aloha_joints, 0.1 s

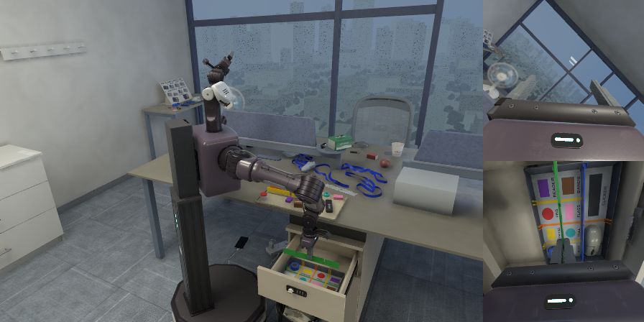R joints 78 56 -123 101 -49 -15 6, 384 -295 140, 1 -3 -100, -81 -59 1, 2. L joints 78 57 -1 133 -2 -108 56, 296 441 999, 56 77 30, 46 -60 65, 110. Torso joints 595. Base. Camera -390 -1376 1179, 35 86 -38, 92 -40 -5
[1.357, 1.001, -0.009, 2.320, -0.031, -1.891, 0.982, 1.00, 1.369, 0.977, -2.141, 1.760, -0.863, -0.269, 0.101, 0.02, 0.595, 0.000, 0.000, 0.000]

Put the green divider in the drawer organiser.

[1.353, 1.002, -0.006, 2.322, -0.030, -1.890, 0.982, 1.00, 1.283, 0.914, -2.139, 1.634, -0.780, -0.254, 0.054, 0.00, 0.596, 0.000, 0.000, 0.000]
